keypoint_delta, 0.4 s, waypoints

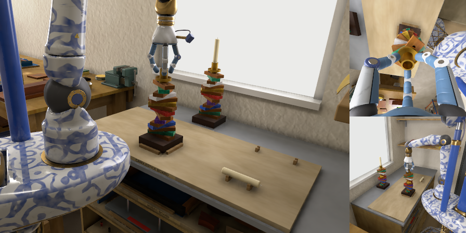R -27 194 961, 0 100 0, -82 1 -57, 38, tips 0 -27 147, 23 13 146, -23 13 146. Base. Camera 499, 2 36 93, 100 -5 0

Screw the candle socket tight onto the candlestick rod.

R500501500491501494509500506t500507499i496498500m504498500 B500500500
